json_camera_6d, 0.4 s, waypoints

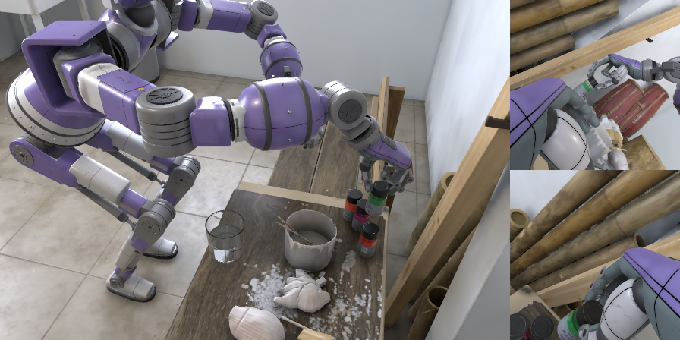R 252 32 864, 1 78 63, 100 0 -1, 27, tips 16 25 124, 24 66 125, 6 67 125, -10 43 56. L 94 -91 1039, -50 55 -67, -87 -31 39, 50, tips 15 -14 124, 21 -79 125, 4 -79 125, -12 -79 121. Camera 942, 0 -78 -63
{"right": {"position": [0.252, 0.032, 0.864], "rotation": [0.006, -0.627, 0.779, 1.000, 0.000, -0.008], "gripper": 0.027, "thumb": [0.016, 0.025, 0.124], "index": [0.024, 0.066, 0.125], "middle": [0.006, 0.067, 0.125], "ring": [-0.010, 0.043, 0.056]}, "left": {"position": [0.094, -0.091, 1.039], "rotation": [-0.001, -0.777, -0.630, -0.866, -0.314, 0.389], "gripper": 0.050, "thumb": [0.015, -0.014, 0.124], "index": [0.021, -0.079, 0.125], "middle": [0.004, -0.079, 0.125], "ring": [-0.012, -0.079, 0.121]}}

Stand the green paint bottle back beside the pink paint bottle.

{"right": {"position": [0.255, 0.059, 0.885], "rotation": [0.007, -0.608, 0.794, 1.000, -0.012, -0.018], "gripper": 0.011, "thumb": [0.016, 0.037, 0.121], "index": [0.023, 0.058, 0.123], "middle": [0.006, 0.063, 0.124], "ring": [-0.010, 0.042, 0.057]}, "left": {"position": [0.094, -0.091, 1.039], "rotation": [-0.001, -0.777, -0.630, -0.866, -0.314, 0.389], "gripper": 0.050, "thumb": [0.015, -0.014, 0.124], "index": [0.021, -0.078, 0.125], "middle": [0.004, -0.079, 0.125], "ring": [-0.012, -0.080, 0.121]}}
